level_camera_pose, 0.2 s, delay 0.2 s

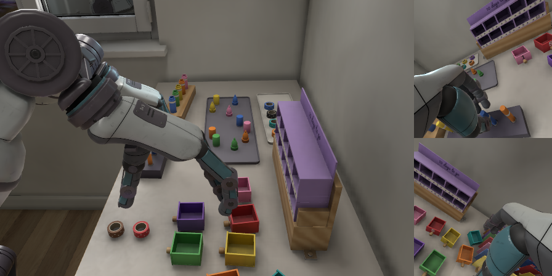R -60 327 345, 0 100 0, 100 0 -2, 119, tips 21 -14 152, 30 130 154, 6 130 155. L -170 459 728, 5 100 2, -97 5 -23, 15, tips 22 -40 153, 34 -76 154, 9 -76 154. Base. Camera 554, -2 55 84, 100 4 0
R485582336500600500600500498119t500500500i500500500m500500500 L458615432505600502403505477015t500500500i500500500m500500500 B500500500

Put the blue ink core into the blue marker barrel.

L458615432505600502403505477003t500494500i500506500m500508500
